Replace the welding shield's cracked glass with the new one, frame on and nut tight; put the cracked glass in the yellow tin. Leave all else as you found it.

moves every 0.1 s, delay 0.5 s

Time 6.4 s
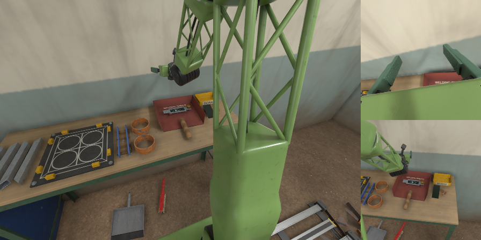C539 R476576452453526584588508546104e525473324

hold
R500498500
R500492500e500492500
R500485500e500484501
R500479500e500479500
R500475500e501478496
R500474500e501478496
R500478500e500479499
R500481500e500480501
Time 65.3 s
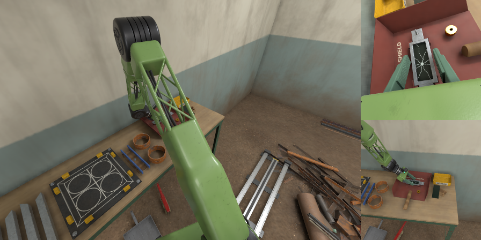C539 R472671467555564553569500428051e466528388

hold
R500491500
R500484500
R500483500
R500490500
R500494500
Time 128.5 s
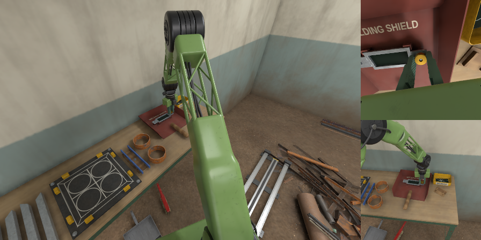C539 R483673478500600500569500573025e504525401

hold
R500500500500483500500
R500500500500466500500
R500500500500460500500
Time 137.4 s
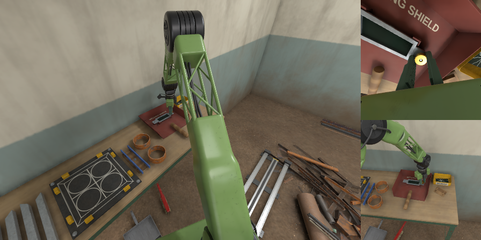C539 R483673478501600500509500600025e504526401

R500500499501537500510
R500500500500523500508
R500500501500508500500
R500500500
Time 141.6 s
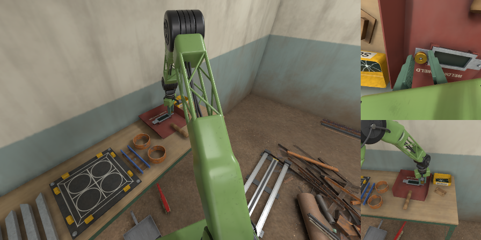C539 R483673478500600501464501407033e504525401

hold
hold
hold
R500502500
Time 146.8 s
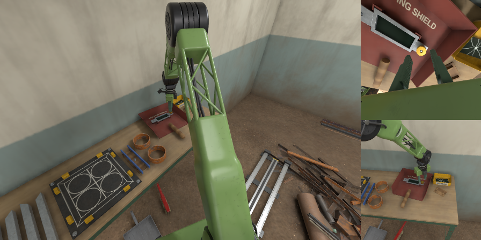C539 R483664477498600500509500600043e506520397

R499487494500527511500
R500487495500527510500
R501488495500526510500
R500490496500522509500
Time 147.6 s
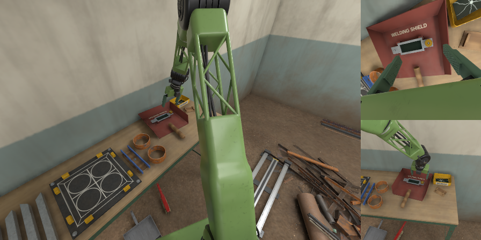C539 R483647472472595515580515559104e516505383

R500500500500501501500
hold
hold
hold
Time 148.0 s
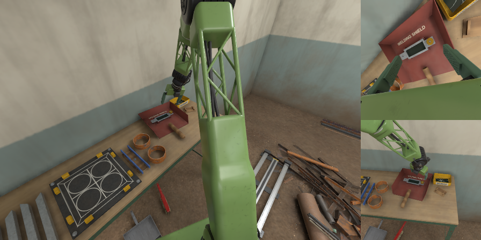C539 R483643470468592522590522538104e518501379

hold
hold
hold
hold
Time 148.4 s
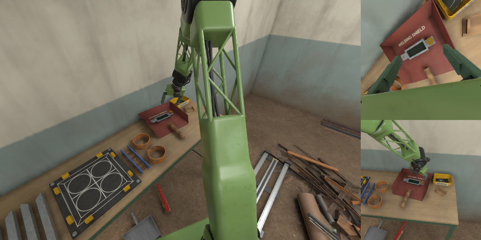C539 R483643470467591523590523537104e518501378

hold
hold
hold
hold
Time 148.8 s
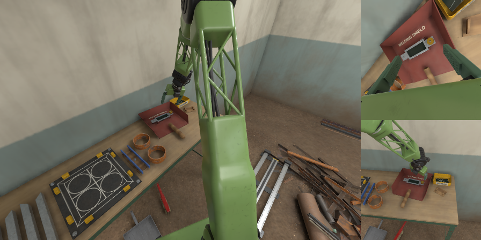C539 R483643470467591523590523537104e518501378

hold
hold
hold
hold
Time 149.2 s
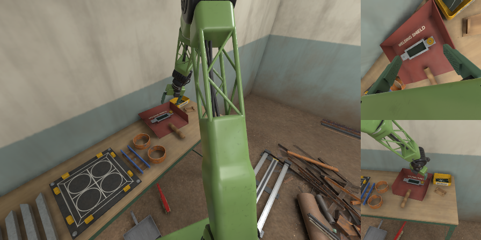C539 R483643470467591523590523537104e518501378

done
